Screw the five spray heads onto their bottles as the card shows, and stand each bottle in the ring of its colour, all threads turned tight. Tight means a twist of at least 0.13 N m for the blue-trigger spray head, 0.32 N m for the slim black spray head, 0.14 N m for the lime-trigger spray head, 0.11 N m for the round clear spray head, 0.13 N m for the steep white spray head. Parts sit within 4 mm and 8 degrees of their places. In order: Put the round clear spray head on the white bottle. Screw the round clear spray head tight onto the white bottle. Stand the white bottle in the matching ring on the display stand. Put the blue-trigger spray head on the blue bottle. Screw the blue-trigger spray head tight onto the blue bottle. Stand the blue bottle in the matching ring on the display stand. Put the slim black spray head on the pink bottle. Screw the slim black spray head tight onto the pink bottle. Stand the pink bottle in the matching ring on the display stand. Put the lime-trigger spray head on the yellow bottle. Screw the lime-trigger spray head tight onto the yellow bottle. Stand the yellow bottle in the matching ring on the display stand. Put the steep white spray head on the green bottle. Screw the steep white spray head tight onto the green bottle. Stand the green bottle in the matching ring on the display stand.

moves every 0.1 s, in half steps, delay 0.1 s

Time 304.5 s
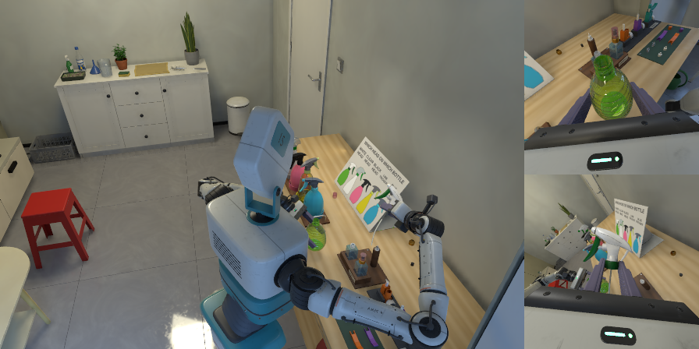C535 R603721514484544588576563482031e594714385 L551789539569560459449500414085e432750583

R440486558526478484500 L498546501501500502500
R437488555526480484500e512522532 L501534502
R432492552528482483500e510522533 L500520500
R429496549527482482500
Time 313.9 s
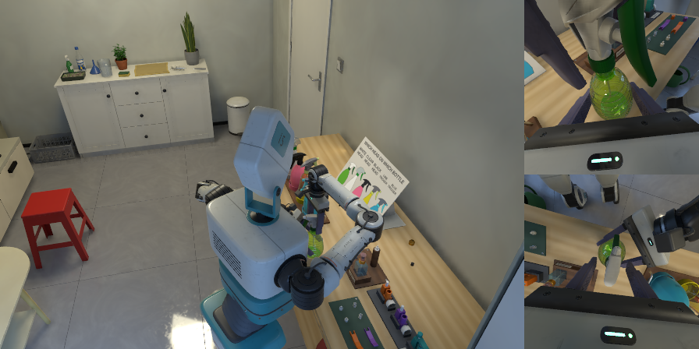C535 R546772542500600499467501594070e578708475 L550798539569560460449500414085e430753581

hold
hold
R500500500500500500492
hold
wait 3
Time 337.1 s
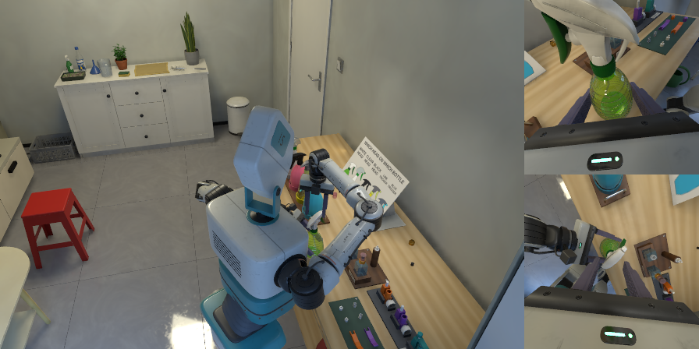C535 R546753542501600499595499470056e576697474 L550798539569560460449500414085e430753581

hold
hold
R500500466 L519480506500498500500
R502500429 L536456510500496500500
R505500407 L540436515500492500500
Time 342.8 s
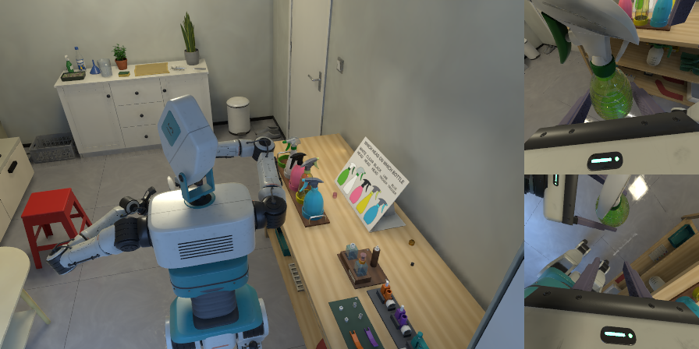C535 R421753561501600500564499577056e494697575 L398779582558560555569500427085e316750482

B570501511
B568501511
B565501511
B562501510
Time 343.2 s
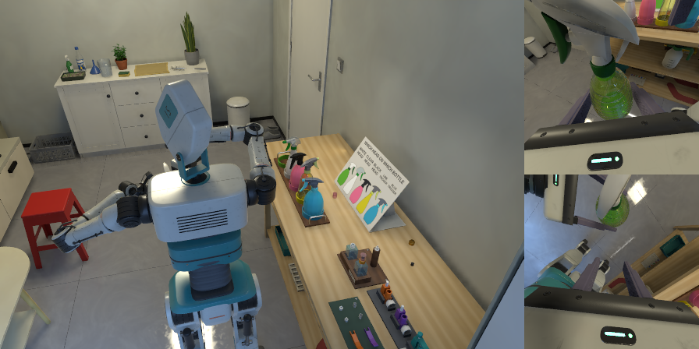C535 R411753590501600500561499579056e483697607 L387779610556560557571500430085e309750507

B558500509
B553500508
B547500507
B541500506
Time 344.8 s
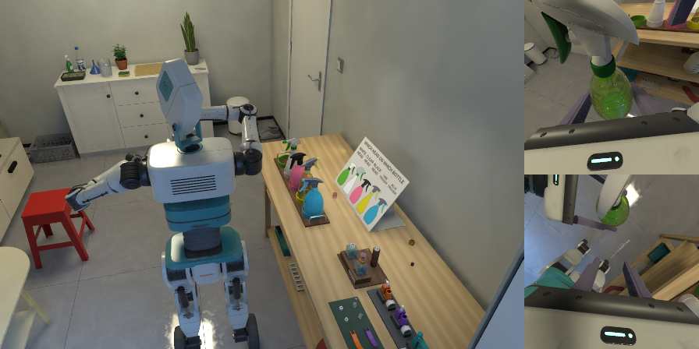C535 R405753643501600500568499573056e476697656 L383779665561560552564500423085e295751568

B541497430
R503500501 B543497426
B545497424
B546497422
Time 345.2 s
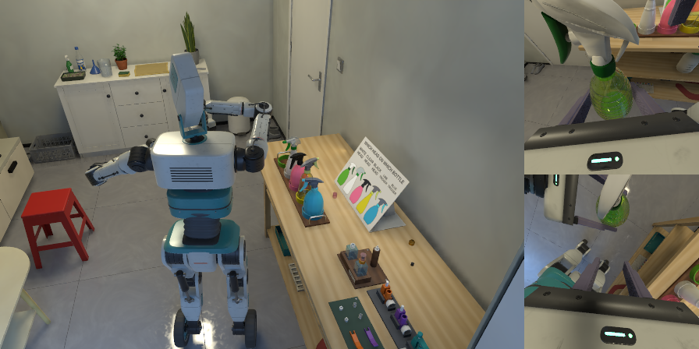C535 R423753663501600500582499557056e494697661 L406779690571560537546500411085e299751613

B545497422
B544497425
B542497429
B539497434
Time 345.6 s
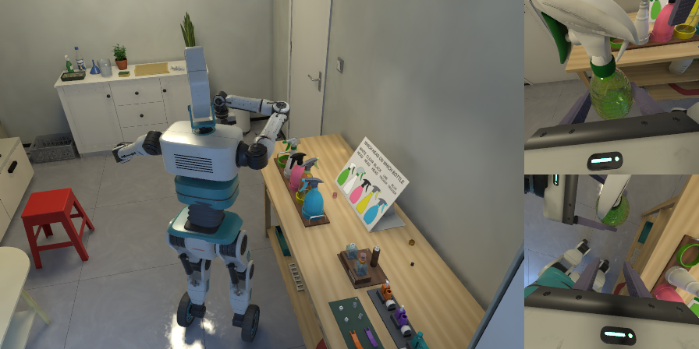C535 R446753680501600500593499536056e515697662 L436779710578560520524500403085e314751660

B535498440
B530498448
B524499458
R497500499 B518500468
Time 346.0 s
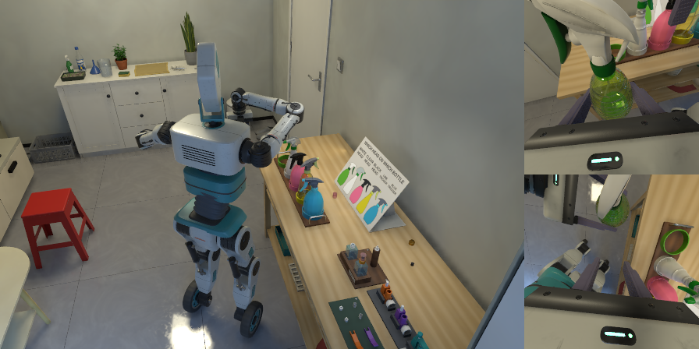C535 R466753690501600500598499519056e531697659 L461779720580560506507500400085e334751695

L497498499 B512500479
B506500490
L496500499
hold
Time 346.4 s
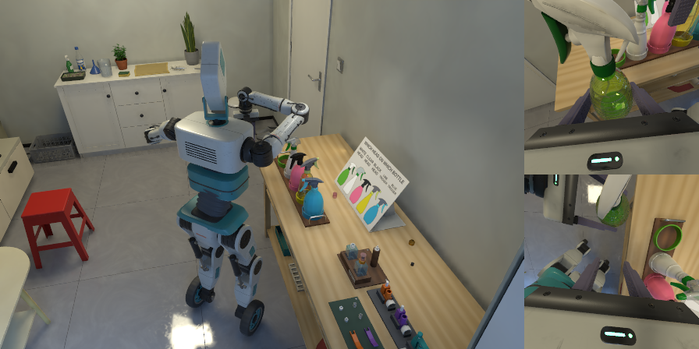C535 R472753692501600499599499514056e537697657 L469779723580560501502500400085e342751706

hold
L503498501
hold
L500500500
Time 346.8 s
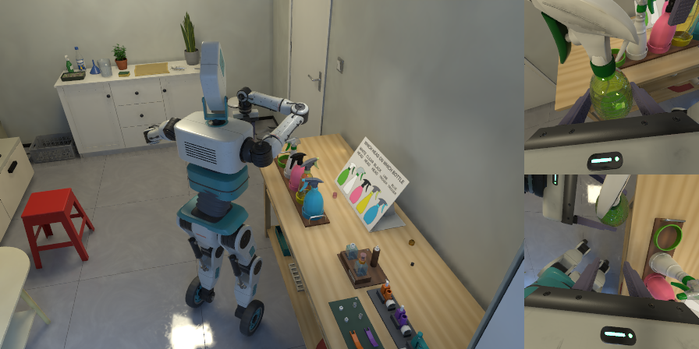C535 R472753691501600500599499514056e537697657 L469779723580560502502500400085e342750706

hold
hold
L525484504500508500500
L553468506500518500500
L574460509500524500500
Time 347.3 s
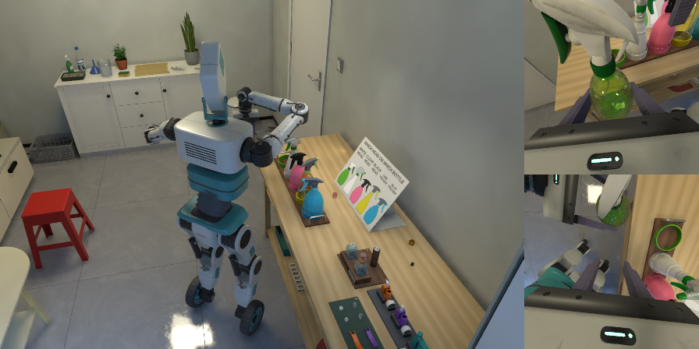C535 R472753691501600500599499514056e537697657 L470778723580560500500500400085e344751707

L584460510500528500500
L589470510500530500500
L590484508502532499500
L587502507502532499500
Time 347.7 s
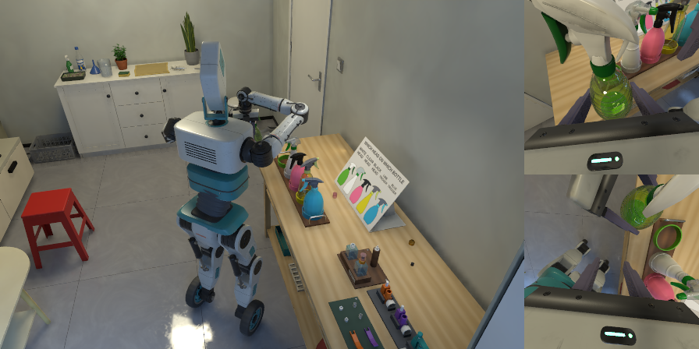C535 R472753691501600500599499514056e537697657 L488770725578560483479500402085e367754718

L584518508502532499500
L579534507502532499500
L572546506503530501500
L557546505501524502500
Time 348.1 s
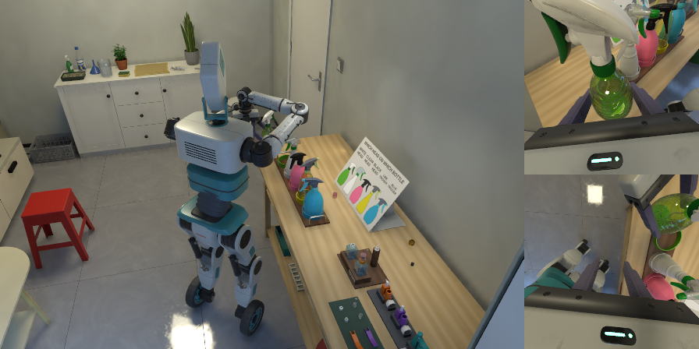C535 R472753691501600500599499514056e537697657 L507773726571560463454500411085e392753722

L540536505500516500500
L518522504502508499500
L505508502
hold
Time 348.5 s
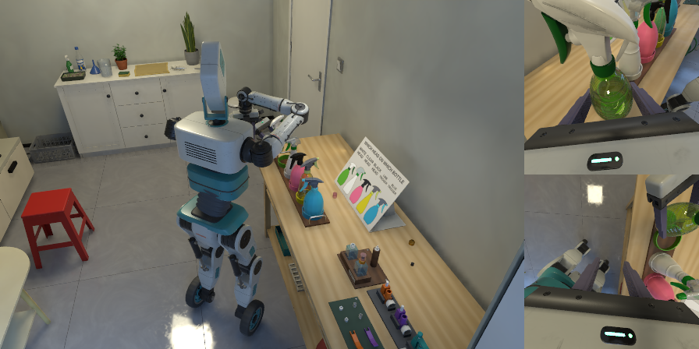C535 R472753691501600500599499514056e537697657 L516781727565560454442500419085e408750721

hold
hold
L519504487
L539506473
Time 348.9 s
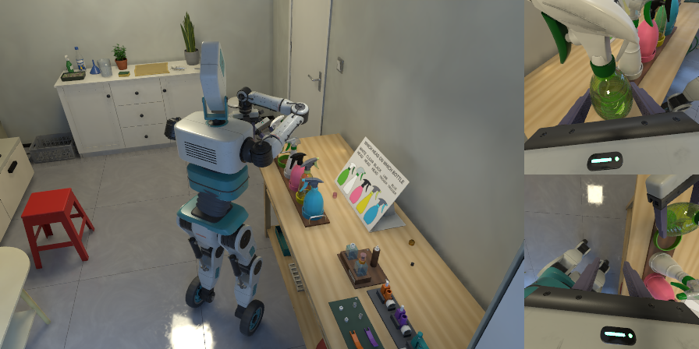C535 R472753691501600500599499514056e537697657 L516781727565560454442501418085e407750721

L551508465
L551510465
L550514467500498500500
L543520472
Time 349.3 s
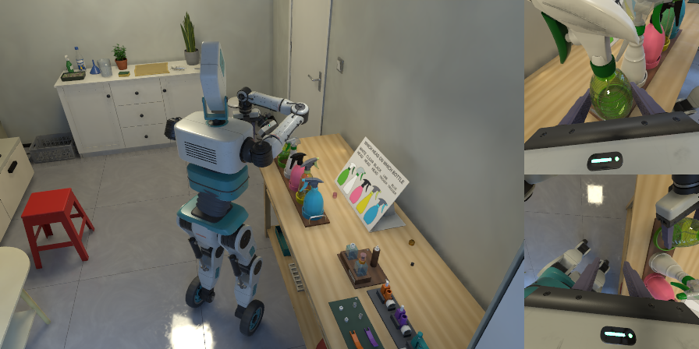C535 R472753691501600500599499514056e537697657 L527783719565560454442501419085e415750718

L525532482
L510540492
L502538499
L500532500
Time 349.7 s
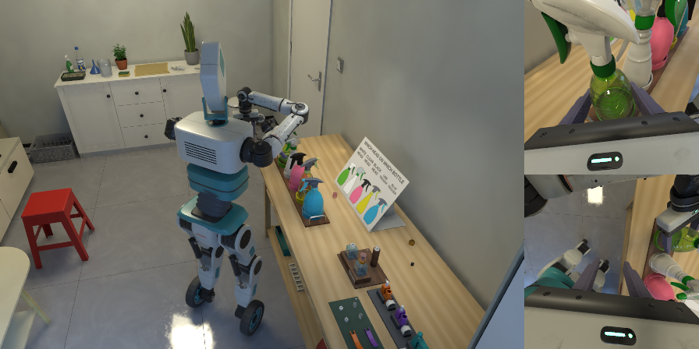C535 R472753691501600500599499514056e537697657 L532790716565560454443501418085e420752715

L499526498
L500520500
L500510500
hold
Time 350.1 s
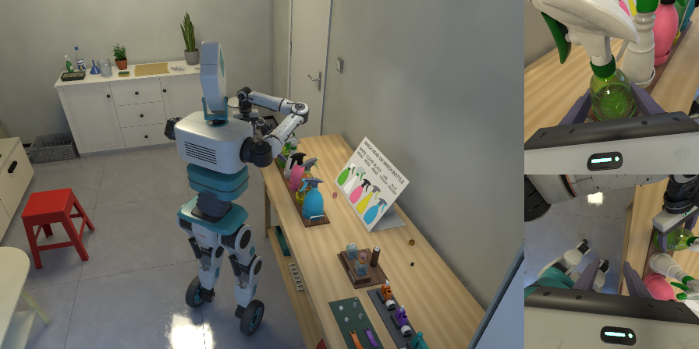C535 R472753691501600500599499514056e537697657 L532795716566560454443501418085e421754713

hold
hold
hold
L500502500500500500513
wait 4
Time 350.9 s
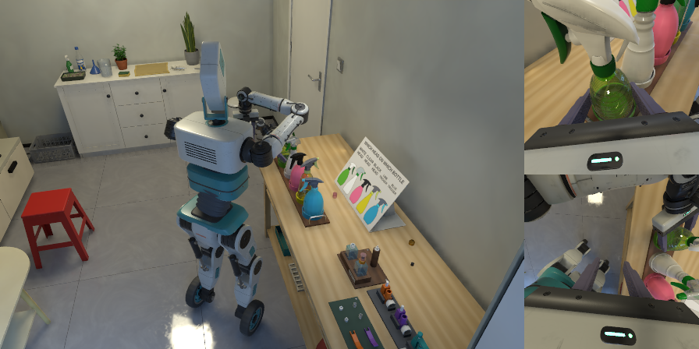C535 R472753691501600500599499514056e537697657 L532795716566560454443501418093e421754713

hold
L497496503
L485480512
L470462522
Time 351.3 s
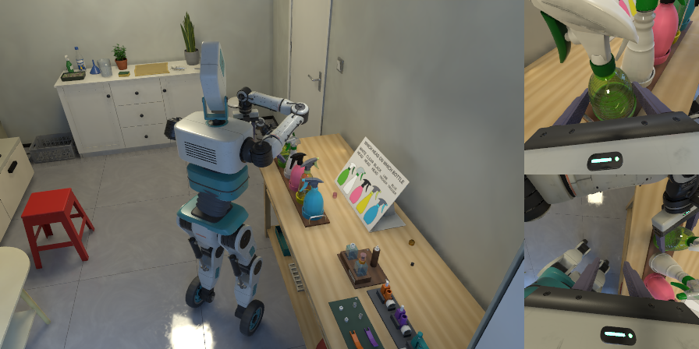C535 R472753691501600500599499514056e537697657 L532795716566560454443501418098e420754713

L459448528
L456442531
L455440533
L454438532
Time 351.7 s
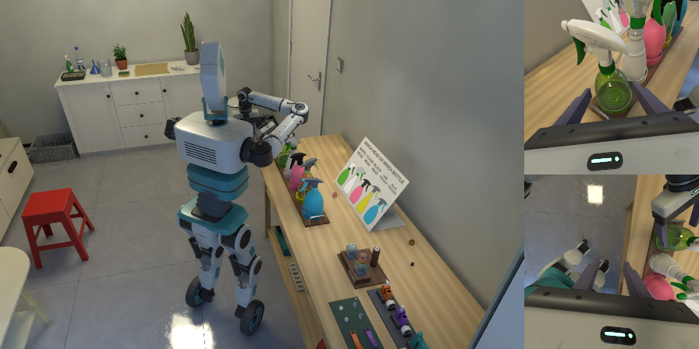C535 R472753691501600500599499514056e537697657 L523784722566560455443501418098e413751718

L454434532e473480520
L452432532
L451432535
L453434534
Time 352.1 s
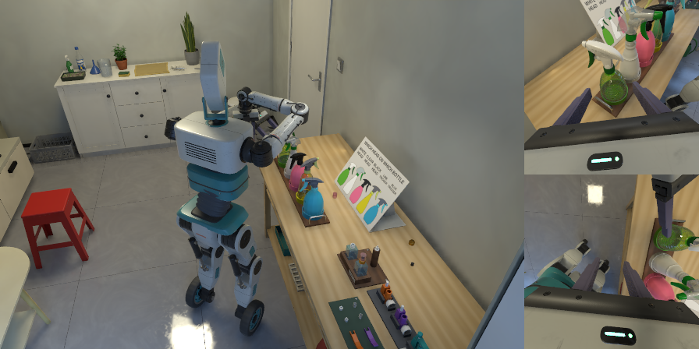C535 R472753691501600500599499514056e537697657 L512769730566560455443501418098e405747723

L461446527
L473462518
L486480509
L495494504
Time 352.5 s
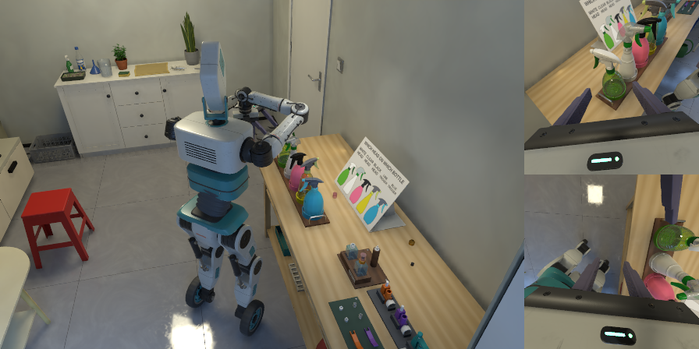C535 R472753691501600500599499514056e537697657 L505758735566560455443501418098e401742727

hold
hold
hold
hold
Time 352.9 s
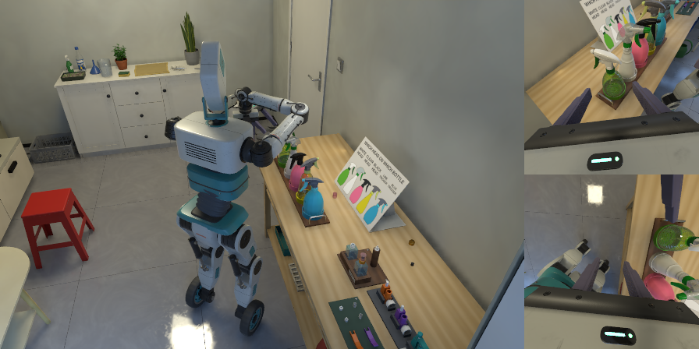C535 R472753691501600500599499514056e537697657 L504758735566560454443501418098e400741727

hold
hold
hold
hold
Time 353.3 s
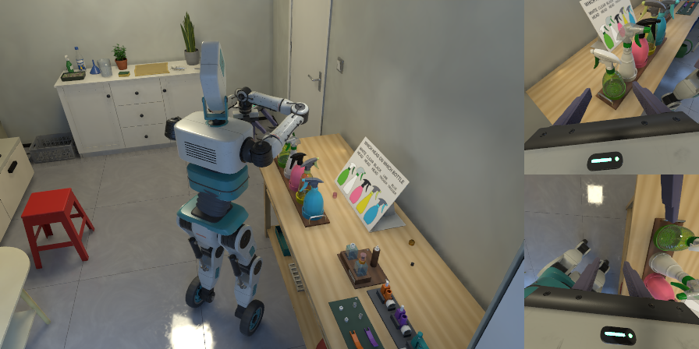C535 R472753691501600500599499514056e537697657 L504758735566560454443501418098e400741727

hold
hold
hold
hold
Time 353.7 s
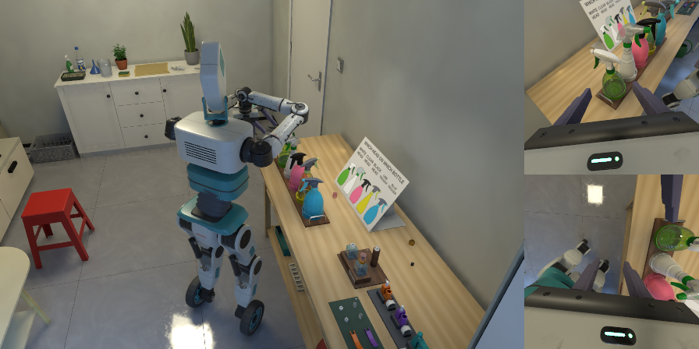C535 R472753691501600500599499514056e537697657 L504758735566560454443501418098e400741727

done
